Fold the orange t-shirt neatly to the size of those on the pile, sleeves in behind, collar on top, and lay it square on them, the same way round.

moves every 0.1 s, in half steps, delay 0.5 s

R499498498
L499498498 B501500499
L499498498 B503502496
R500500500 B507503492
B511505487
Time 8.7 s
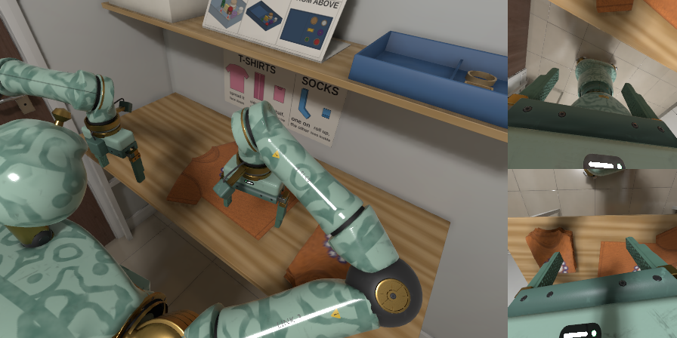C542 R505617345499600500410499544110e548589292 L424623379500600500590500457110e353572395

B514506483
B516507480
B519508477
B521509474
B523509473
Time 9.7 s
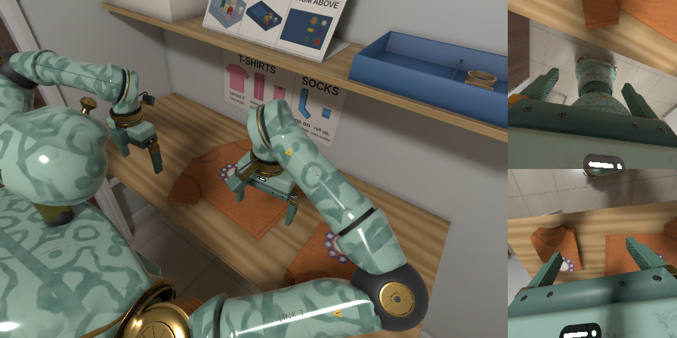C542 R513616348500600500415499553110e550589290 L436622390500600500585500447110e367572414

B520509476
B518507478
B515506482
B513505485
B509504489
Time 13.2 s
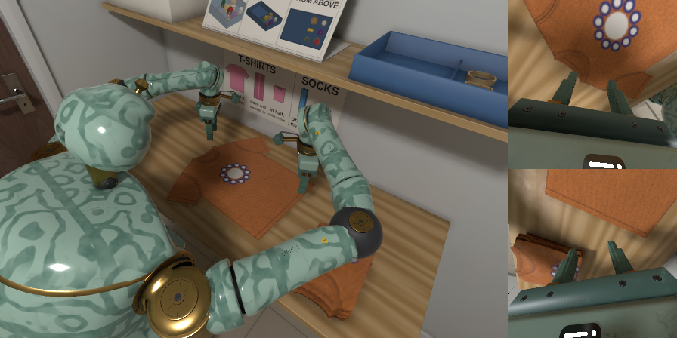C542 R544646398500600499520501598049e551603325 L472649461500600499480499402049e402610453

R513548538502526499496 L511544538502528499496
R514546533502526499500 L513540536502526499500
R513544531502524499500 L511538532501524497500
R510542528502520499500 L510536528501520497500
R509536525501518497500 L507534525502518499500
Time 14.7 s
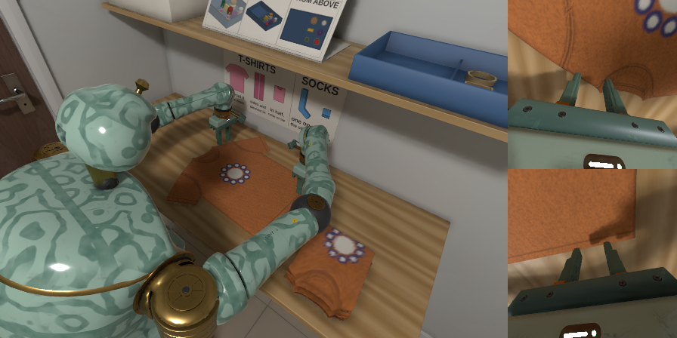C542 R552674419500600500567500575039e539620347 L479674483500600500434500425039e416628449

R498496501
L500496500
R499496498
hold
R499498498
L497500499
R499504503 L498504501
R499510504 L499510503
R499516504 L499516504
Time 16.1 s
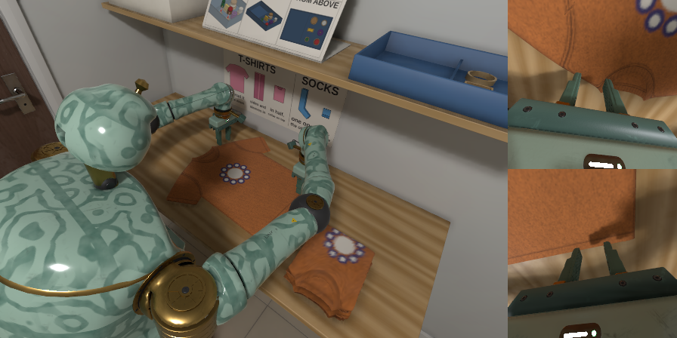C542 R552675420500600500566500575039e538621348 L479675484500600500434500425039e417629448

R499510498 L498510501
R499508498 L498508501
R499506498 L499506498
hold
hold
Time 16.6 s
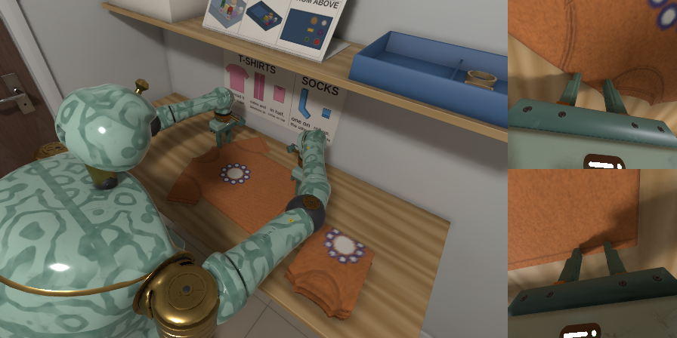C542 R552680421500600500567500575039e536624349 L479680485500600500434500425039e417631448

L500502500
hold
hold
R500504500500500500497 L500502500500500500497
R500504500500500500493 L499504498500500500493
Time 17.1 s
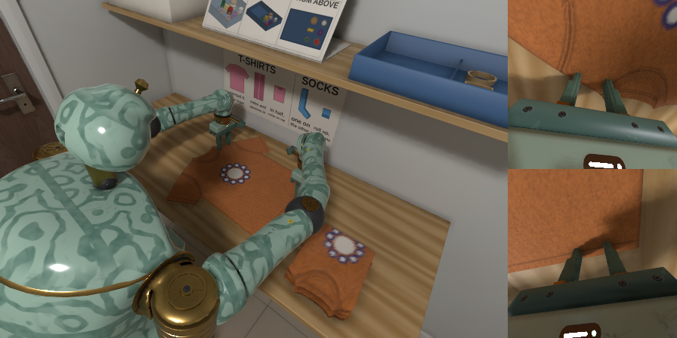C542 R551681421500600500567500575039e536624349 L479681485500600500434500425039e417632448

hold
L498504501
hold
R500504500500500500496 L498504501500500500496
hold
R499504498500500500497
hold
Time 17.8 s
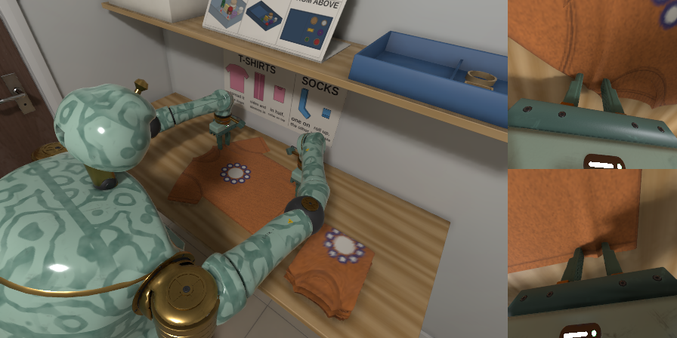C542 R551681421500600500566500575032e536624349 L479681485500600500434500425032e417632447

R502504499498500501497 L500504500500500500496
hold
R500504500500500500500 L500504500500500500497
hold
R500504500500500500497 L498504501500500500497
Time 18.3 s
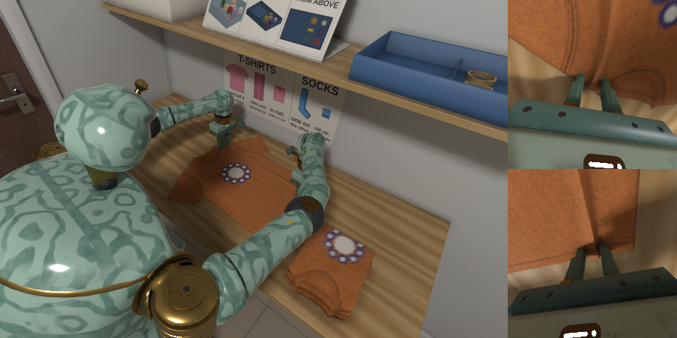C542 R551681421500600500566500575023e536624349 L479681485500600500434500425025e417632448

hold
hold
hold
R500504500500500500496 L500504500501500502497
hold
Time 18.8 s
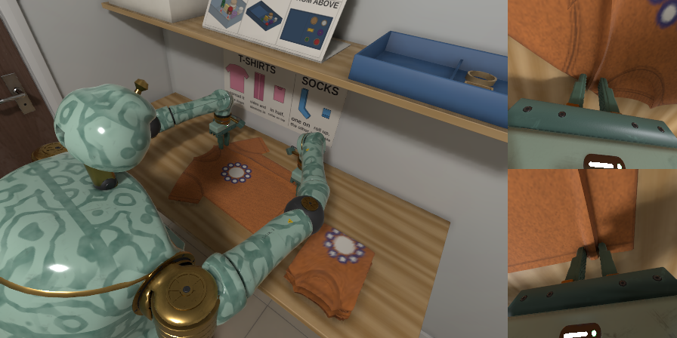C542 R551681421500600500566500575020e536624350 L479681485500600500434500425020e417632448

R501504497500500500497 L500504500500500500497
hold
R500504500500500500497 L498504501500500500497
R500504500
R500504500500500500494 L498504501501500502494
R502504499500500500494 L500504500500500500494
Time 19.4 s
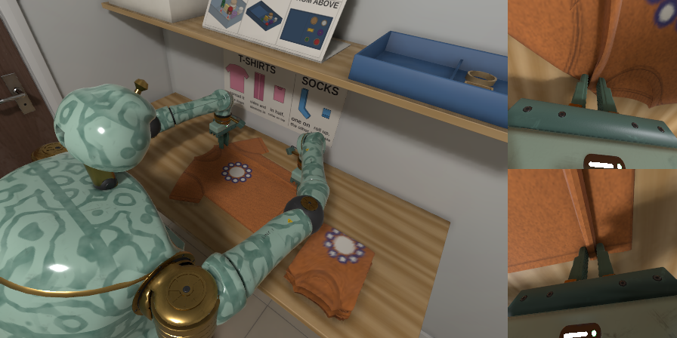C542 R551681421500600500566500575014e536624350 L479681485500600500434500425015e417632447

hold
hold
hold
hold
hold
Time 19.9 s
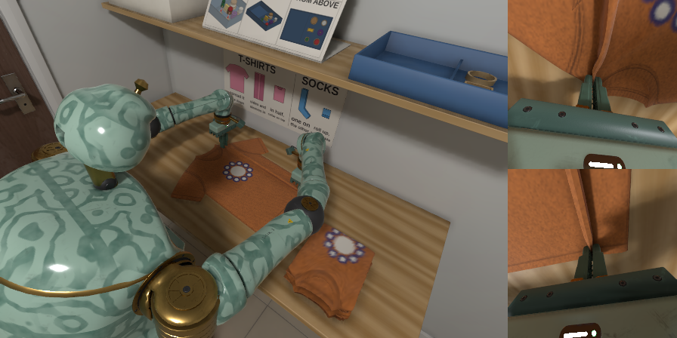C542 R551681421500600500566500575004e536624349 L479681485500600500433500425004e417632448

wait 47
R500498500501500497500 L498498501504500499500
R500492500504500494500 L498492501507500495500
R502486499508500493500 L500484500508500493500
R499480498512500492500 L499478498509500490500
R499476498511500490500 L499474498511498490500
R500474500513500489500e521504474 L497474499513500489500
R500470500513500489500 L499472498513500489500
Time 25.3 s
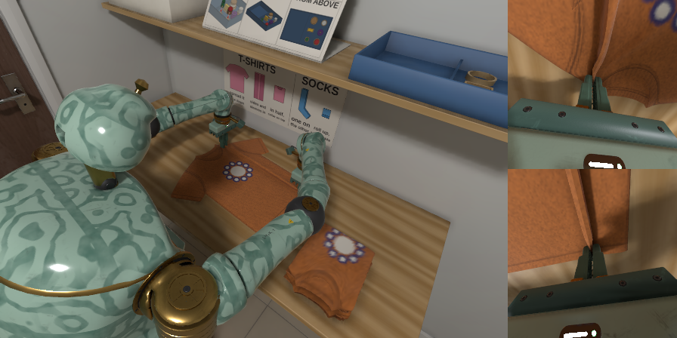C542 R552680421503600502566497575004e537624348 L479681485502600503433504426004e415633448

R500470500514500487500 L499470498514500487500
R501464502516500486500 L500464500516500486500
R500464500516500486500 L498464501516500486500
R501462502518498485500 L500460500516500484500
R503460501517500483500e518480473 L499460498517500483500
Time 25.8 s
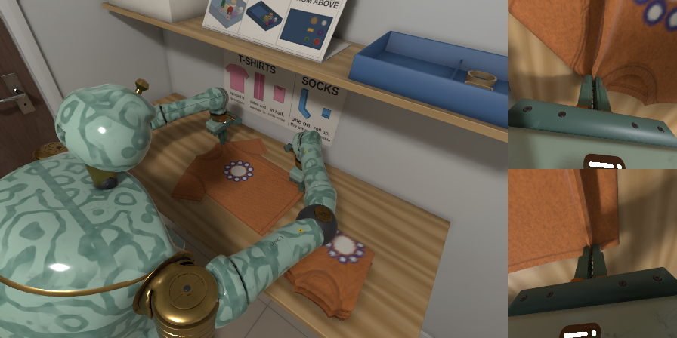C542 R552674421512598513565482573004e543624341 L479674485512598514435518426004e407633451

R503458501517500483500e517476475 L500458500519500483500
R501456502517500483500e514474474 L500458500518500485500
R501456502519500483500e513472476 L500456500518500485500
R501454502519500483500e511468477 L499454498519500483500
R501456502518498485500e509470478 L499456498519500483500
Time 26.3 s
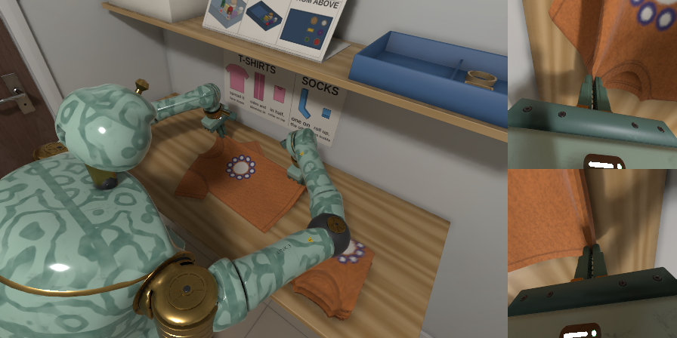C542 R552664421525592528561462569004e548622334 L479664485525592529439538431004e398633452

R503456501518500485500e508474480 L500456500517500483500
R503458501518500485500e507474483 L500456500518500485500
R501458502517500483500e505472483 L500458500518500485500
R501458502516500484500e504474486 L499460498516500486500
R500460500514500487500e502478489 L497462499514500487500
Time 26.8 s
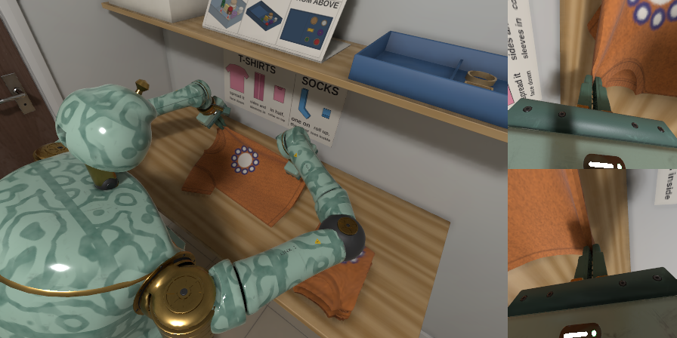C542 R553653422538582543554442561004e551614328 L479653485538582543446558439004e390632453

R501464502515500488500e502478489 L500464500514500487500
R501466502513500489500e500476489 L500466500513500489500
R500470500511500490500e500478489 L499470498511502490500
R500472500511500490500e499480492 L497472499511500490500
R500476500509500490500e500486494 L499476498510500492500
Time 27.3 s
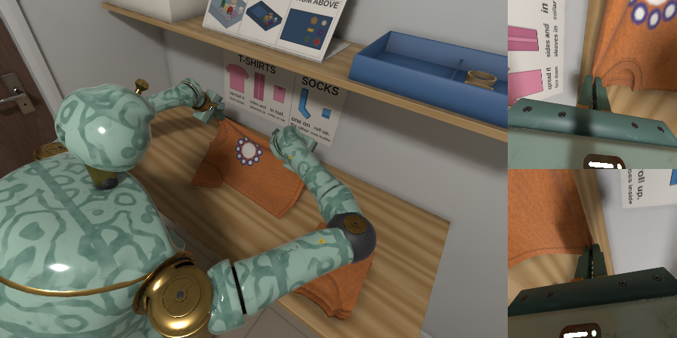C542 R553643423548570553546429552004e552607324 L479643485547570554454571448004e386632453

R500480500508500493500e499486496 L500480500508500493500
R502488499e499488496 L500488500
L497494499
R499498498
hold
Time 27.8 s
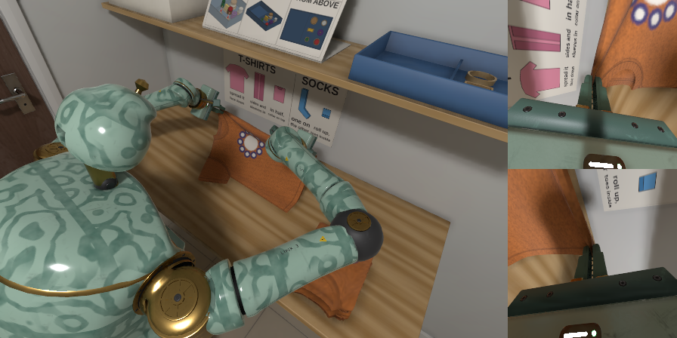C542 R553636423554559561539419544004e552602322 L479635485554559561461581456004e383632453

hold
hold
hold
hold
hold
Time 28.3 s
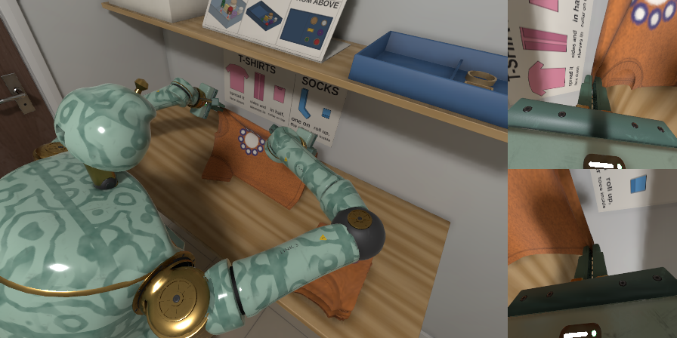C542 R554635423554557561538418543004e552601322 L479634485554558561462582457004e382631452

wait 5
R500492500501500497500 L500492500503500497500
R503484501503500497500 L501484502505500496500
R503476501505500496500 L501478502508500493500
R503472501505500496500e497482497 L503474501510500492500
R501470502506500494500e494470496 L503470501510500492500
R501466504508500493500 L503464501511500490500
R503464503508500493500 L503460503513500489500
R505462502508500493500 L504456505515500488500
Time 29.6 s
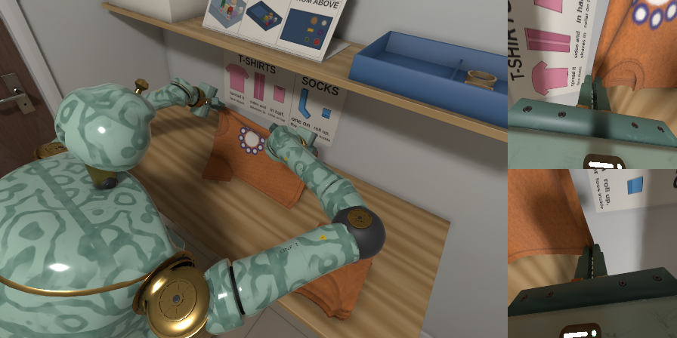C542 R554632424555555562537416541004e552600322 L479631485556553563465585460004e382631452

R503460503508500493500 L503454503514500487500
R503458503508500493500 L503452503514500487500
R504456505508500493500e494478496 L503452503514500487500
R504456505507500491500e492470494 L503450503514500487500
R503458503507500491500e492470496 L503450503514500487500
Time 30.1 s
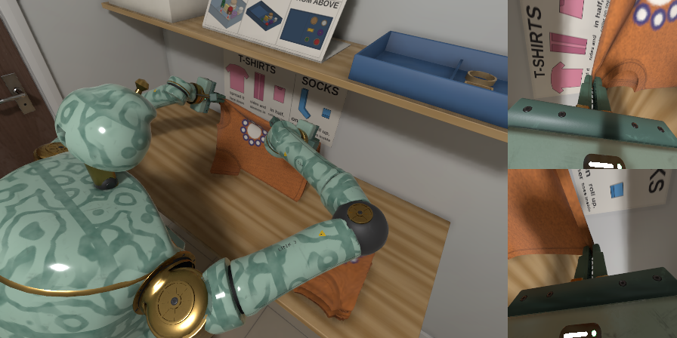C542 R555624424558548566532412536004e551595321 L480623486560542568472591469004e382631453

R501460504508500493500 L503452503515500488500
R503464503507500495500 L503456503513500489500
R503466501506500494500 L501456504511500490500
R501468502506500494500 L501458502511500490500
R501472502507500495500 L501464502509500490500
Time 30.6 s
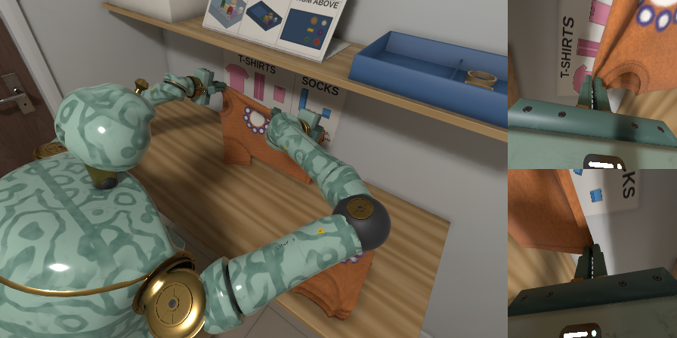C542 R556612426561539569525408529004e549589320 L481609488564524572484597482004e382630453

R501476502505500496500 L503470501508500493500
R500482500503500497500 L501476502507500495500
R500488500 L499484498505500496500
hold
hold
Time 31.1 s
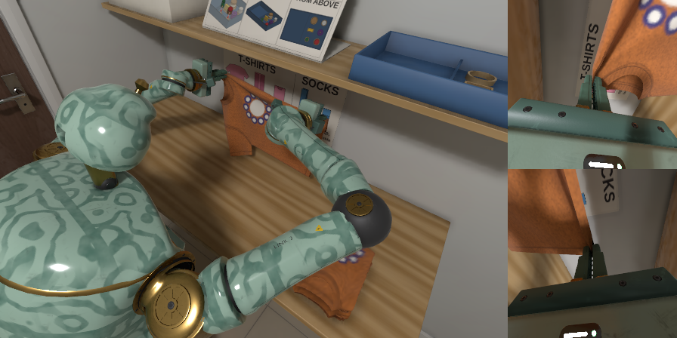C542 R557605427563533571522405524004e548587319 L482600488566513574492599490004e383630453

hold
hold
hold
hold
hold
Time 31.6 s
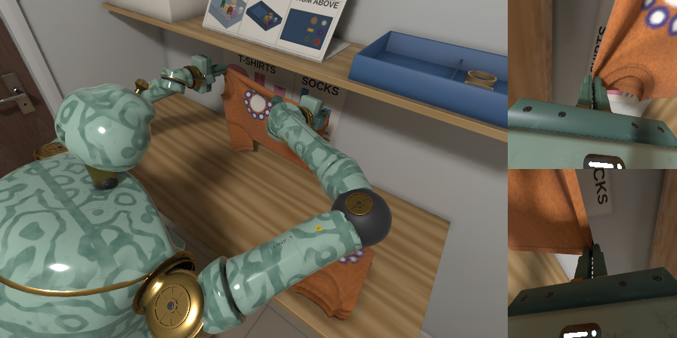C542 R557603427563531571520405523004e548586319 L482597489566509575494600494004e384629453

hold
hold
R500498500 L503496503502500499500
R503500503 L506496506503500497500
R507500508 L510494511505500496500
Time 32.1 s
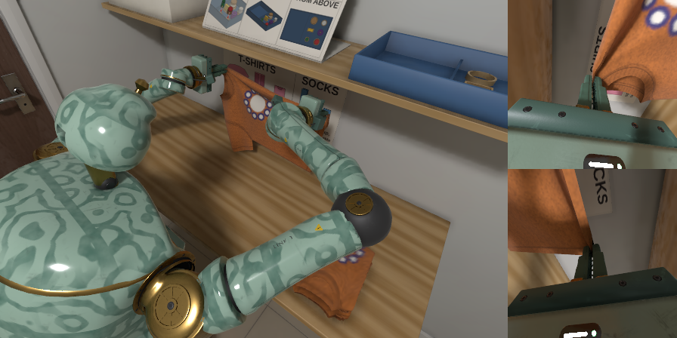C542 R557603427563531571520405523004e548586319 L482597489566509575494600494004e384629453

R510500509 L511494513505500496500
R510500511501500497500 L512492515506500494500
R510500511 L512492515506500494500
R510502511 L512492515506500494500
R510500509502500499500 L512492515507500495500
R507500508 L510492511507500495500
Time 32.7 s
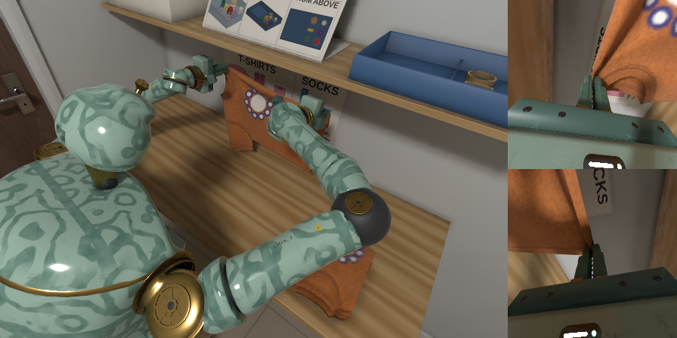C542 R558603429563531571521405523004e548587320 L484596491566505575496600496004e385630453

R506500504 L507494508505500496500
R503498501 L503496503
hold
hold
hold
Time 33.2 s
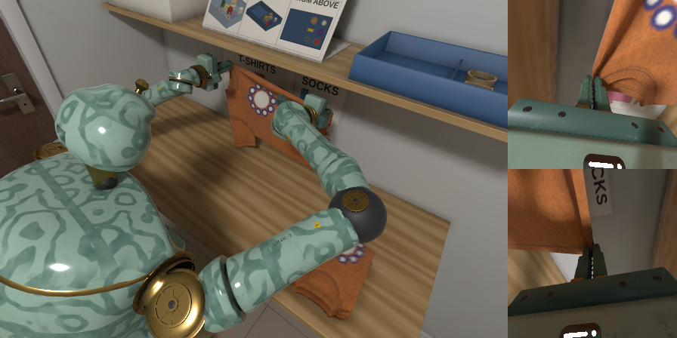C542 R561603432563530571520404522004e548588322 L487595495566499575500600501004e388631453

hold
hold
hold
hold
hold
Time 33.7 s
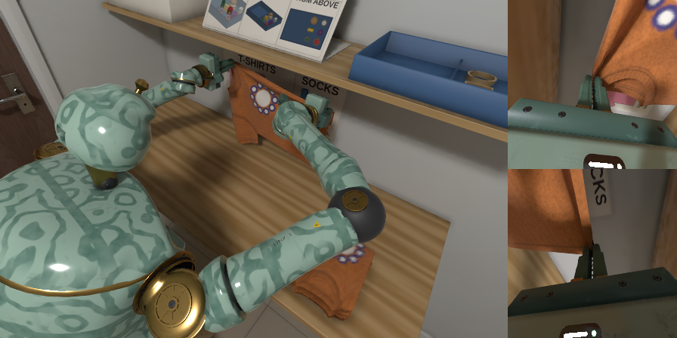C542 R562604432563530571520404522004e548589323 L488594496567497575502600503004e388631453

hold
hold
hold
hold
hold
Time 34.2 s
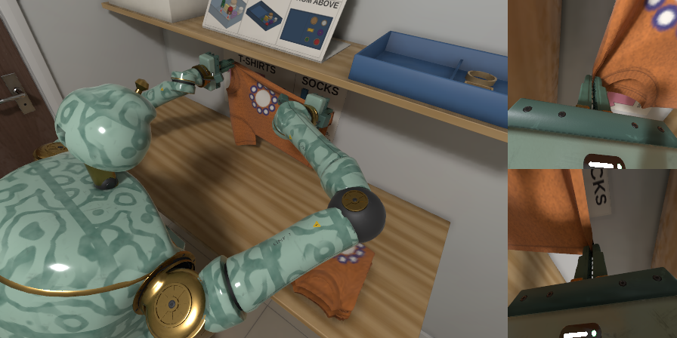C542 R562604432563529571520404522004e548589323 L488594496567497575502600503004e388631453

hold
hold
R493498492 L490498491
R486498484 L483500483498500501500
R479496478 L479500478497500503500
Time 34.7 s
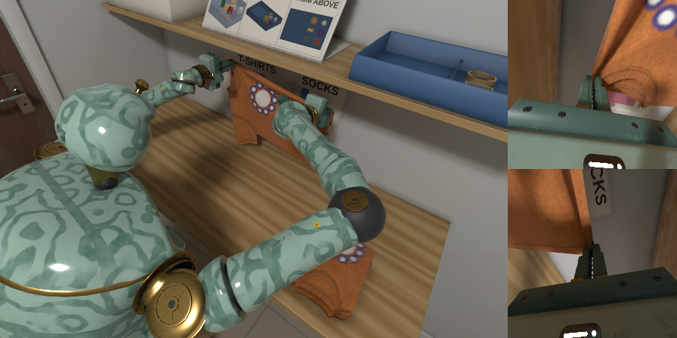C542 R562604432563529571520404522004e548589323 L488594496566497575502600503004e388631453

R477496476e498480482 L479502476495498504500
R478496474e493470481 L478506474493498505500
R477496472e493472481 L476508473494500506500
R476498473 L474508473492500507500
R476500474 L476510473490500508500
R478506474499500503500 L477516472489500510500
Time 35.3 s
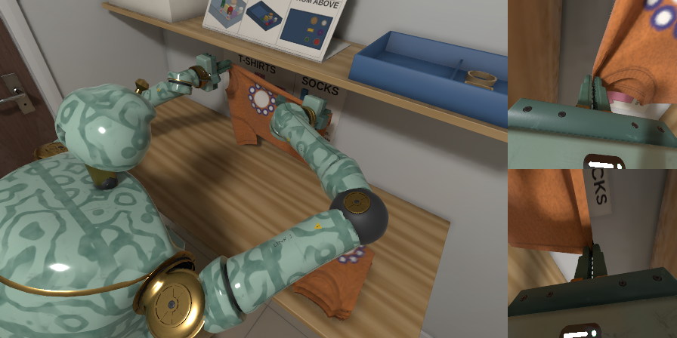C542 R559603429563529572519404522004e548587320 L485595492566499575500600501004e385631453

R478512474496500506500 L477522472488500513500
R476520474492500507500 L476530474484500514500
R476526474488500508500 L476536474480500515500
R476532473487500511500 L476540473481500517500
R475532471488500513500 L475540471481500517500
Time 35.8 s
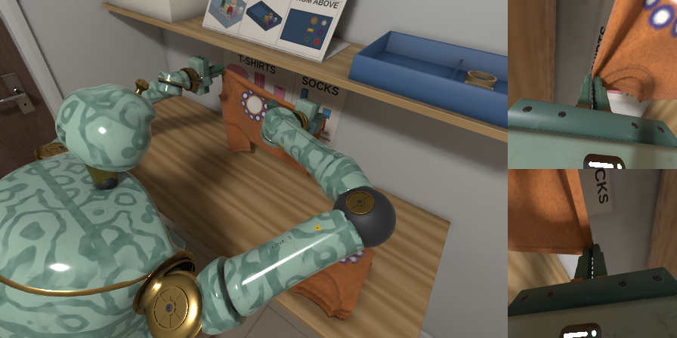C542 R553603422563529572519404522004e547582315 L479598485566508575495600494004e381630453

R473532471488500513500 L473542471479500518500
R472532469487500511500 L474542469479500518500
R472536469485502512500 L472544469478500521500
R472540468484502514500 L472544468478500521500
R470542468484500514500 L470544468478500521500
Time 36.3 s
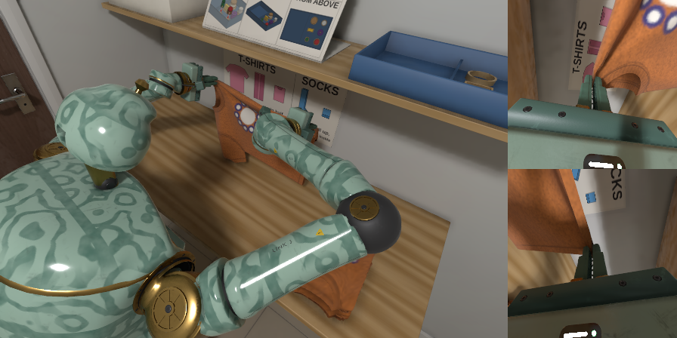C542 R547610415561540569527408530004e548582313 L473607478564528572481596479004e377628452

R470542468484500514500 L469544466479498518500
R469542466484500516500 L470546464479500518500
R469542464483500517500 L470546464479500518500
R470544464481500517500 L469546464479500518500
R469544464481500517500 L469546464481500517500
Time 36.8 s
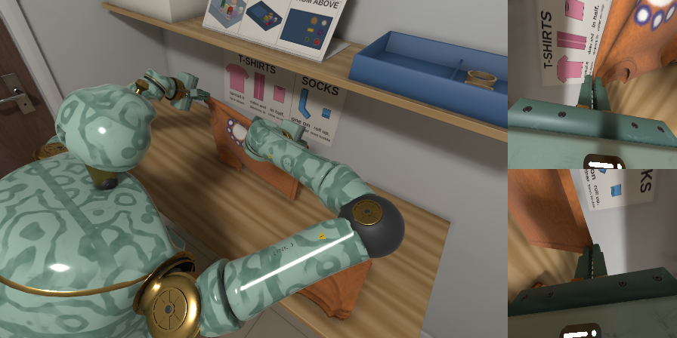C542 R540620407556555562537417541004e548582312 L466618471557552564466586461004e373625452

R467544465483500517500 L467548465481500517500
R467544465482500515500 L469546464481500517500
R468546463482500515500 L468546463481500517500
R469546464483500517500 L469544464483500517500
R469544464483500517500 L469544464483500517500
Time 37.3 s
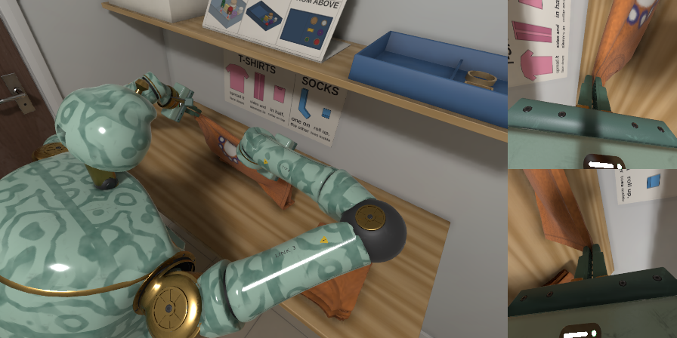C542 R531632398545573551548432555004e549584311 L457632461546572552452569446004e369623451

R469544466484500514500 L469544466482500515500
R471544466484500514500 L471546466484500514500
R471546466484500514500 L471544466484500514500
R472544468486500513500 L472542468484500514500
R472542469487500511500 L472542469486500513500
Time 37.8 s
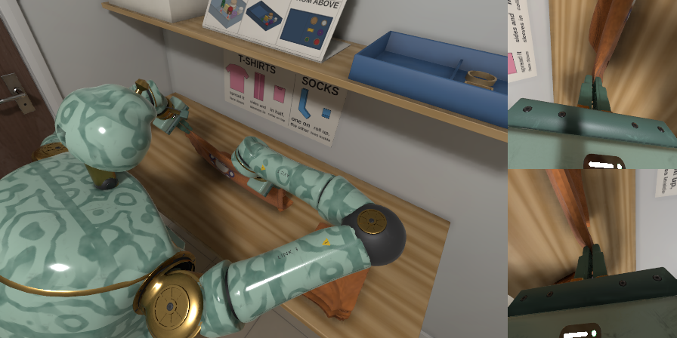C542 R524643389535584540556446563004e551588312 L450643452535584540444554437004e365622450

R473540471487500511500 L473542471486500513500
R475540471487500511500 L475540471485500512500
R475540471488500513500 L475538471485500512500
R476538473487500511500 L476538473488500513500
R476536474489500510500 L478536474488500513500
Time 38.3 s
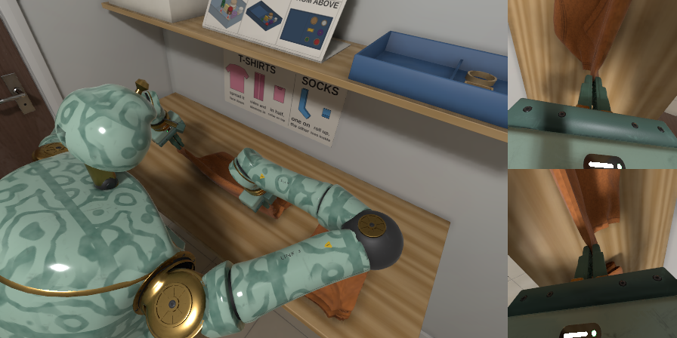C542 R516656380524593527562464570004e553593313 L442656443523594526438535430004e362623449

R477536476489500510500 L479536476487500511500
R479532478491500510500 L479532478488500508500
R482530479490500508500 L480530479490500508500
R485526482492500507500 L483526483492500507500
R486524484494500506500 L487522486494500506500
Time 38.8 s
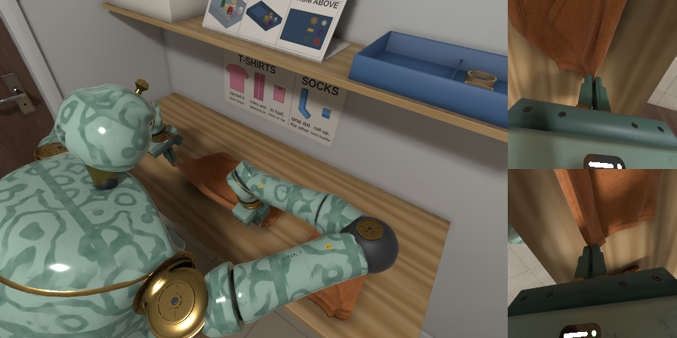C542 R509667373515598516565478573004e554599315 L435666436512598515435519427004e360625448

R488520485496500506500 L489520487494500506500
R490518489495500504500e499506504 L489518487496500506500
R491516493495500504500 L492516490497500503500
R493512492 L493514492496500501500
R495508493499500503500
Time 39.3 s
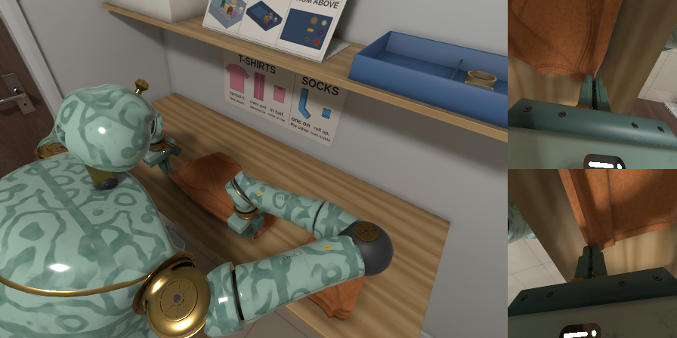C542 R505674368508599508566489574004e554605316 L431674431506600506434508425004e358628447

hold
hold
hold
hold
R499498498500500500509 L499498496501500502509
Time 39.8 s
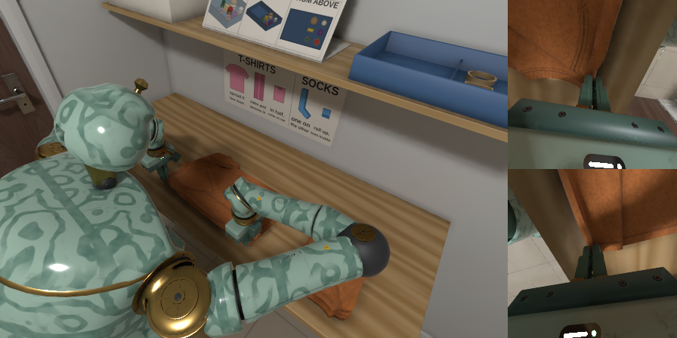C542 R503678366505600505566493575004e554607317 L429678429503600502434504425004e358629446

R497498497500500500516 L496498495501500502516
R496496495 L496498495500500500500
R494496494500500500506 L496496495500500500506
R495494493 L496494495
R496492495500500500504 L496492495500500500504
R497486499 L497486497
R497480499 L497480499
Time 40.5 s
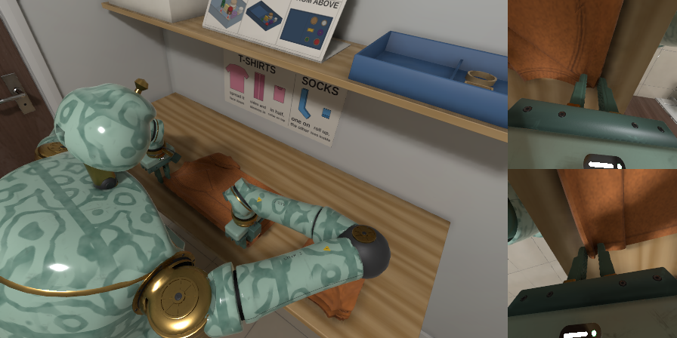C542 R503678366504600505566493575020e555607317 L429678429502600503434503425020e358629447

L499484498
hold
R500498500
R500498500
hold
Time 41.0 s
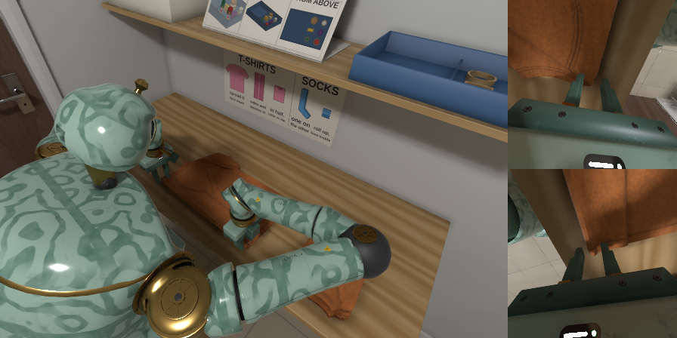C542 R502676365504600505566493575030e554605316 L428676428502600503434503425030e357627447

hold
L500500500
R500500500
hold
hold
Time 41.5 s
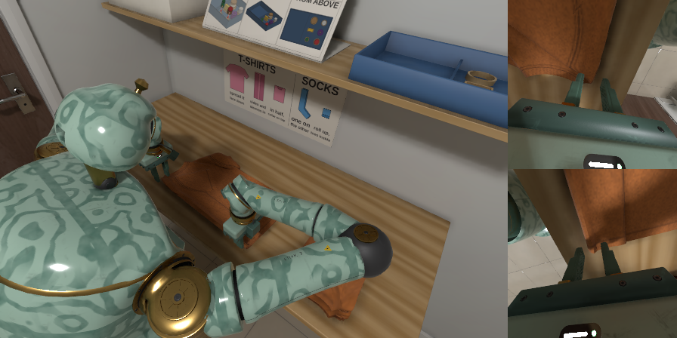C542 R502675365504600505566493575030e554605316 L428675428502600503434503425030e358627447

R499500498
hold
R499492498498500501503 L500492500500500500503
R500478500497500503500 L500476500498500501500
R501468502495500504500 L501464502496500501500
R501462502494500506500 L504458505497500503500
R504464505493500505500 L510462509497500503500
R509472507 L517472513
R516480516498500501503 L526480521498500501503
R524486527 L538484529500500500500
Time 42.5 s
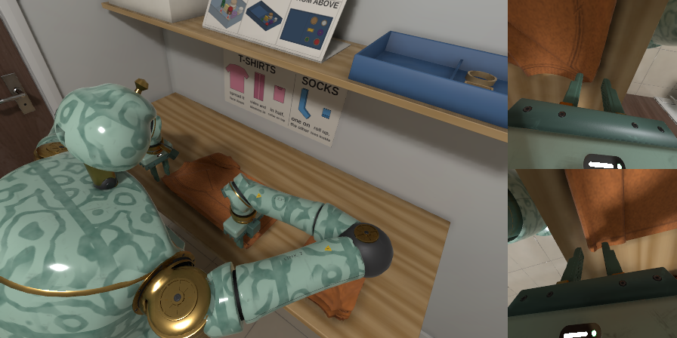C542 R502672365503600504566495575033e554603315 L428671428502600502434503425033e358625447

R533488539 L554486538
R542490547 L566486545
R549492555 L572488549
R553492560 L578492553
R553494560 L578496553
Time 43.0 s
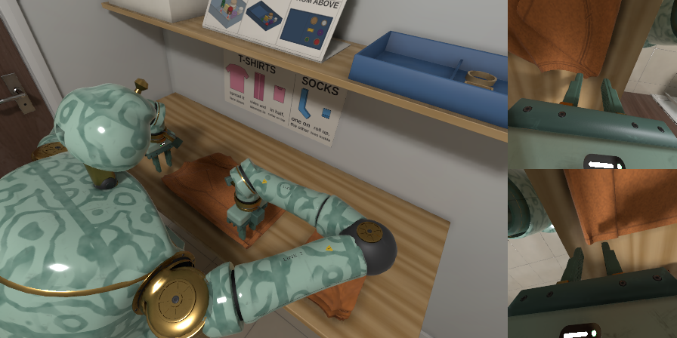C542 R505665368500600500566500575036e554599315 L433664432500600499434500425036e365623450

R550498557 L572498549e570512505
R546502552 L567500546e566514502
R542504549 L564504543e561514498
R542508547 L561506542
R539512546 L558510539
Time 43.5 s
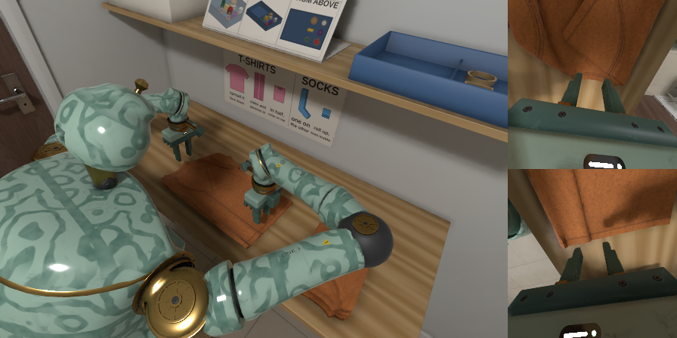C542 R516662382500600500566500575036e552598319 L451661444500600499434499425036e383623454

R535516541 L556514538
R533516539 L553514537
R529516534 L547514532
R526516531 L542514528
R524516526 L536512524502500499500
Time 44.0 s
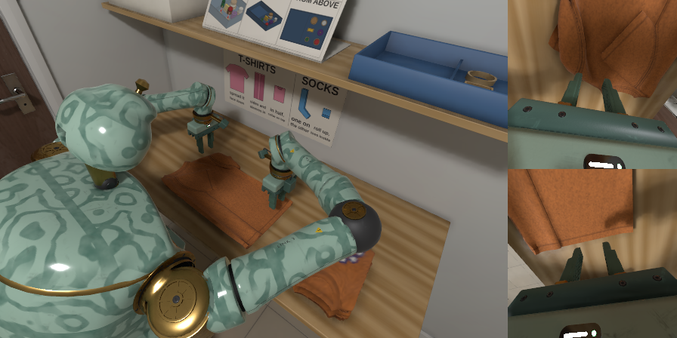C542 R528664395500600500566500575036e550600327 L468662456500600499434499425036e399626453

R518514521 L530510519
R513508514 L519508512
R506502506 L508504506
hold
hold
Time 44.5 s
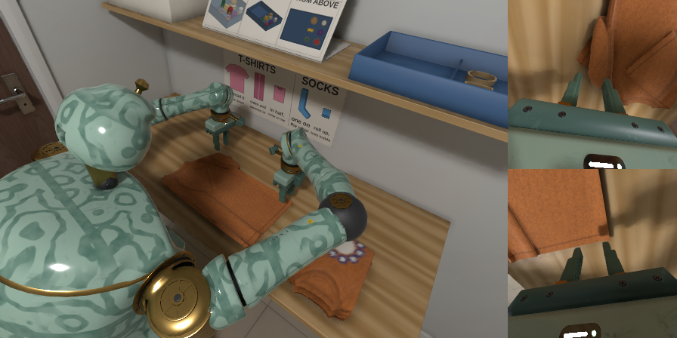C542 R536668405500600500566500575036e547603334 L481666464500600499434499425036e413628450

hold
R498506501500500500497 L506506504503500497500
R498514501500500500495 L513514508505500496500
R499522498 L518520510507500495500
R499524498 L520522510508500493500
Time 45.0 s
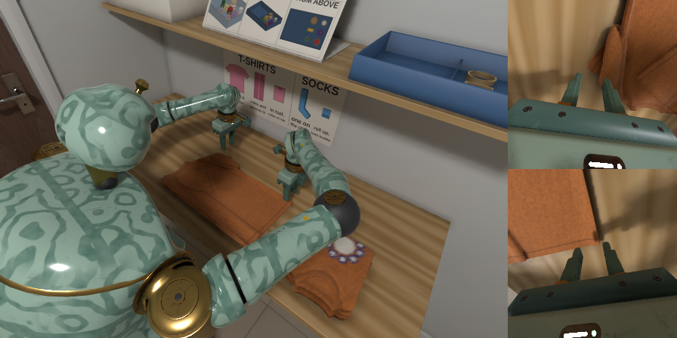C542 R538670407500600500566500575036e546604335 L484667467500600500434500425036e416628449

R499526498 L517524507508500493500
R498524501 L512526504508500493500e500530494
R499524498 L506528500506500494500
R499520498500500500497 L501528496505500496500
R499516498 L496524495
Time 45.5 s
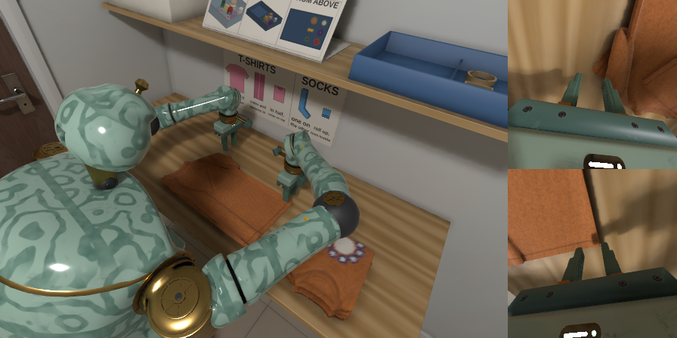C542 R538674407500600500566500575031e546607336 L488671469503600504434505425036e417631447

R500512500 L495520493502500499500
R500510500 L496514495
R497508499 L497510497
L497506499
R500506500 L500504500
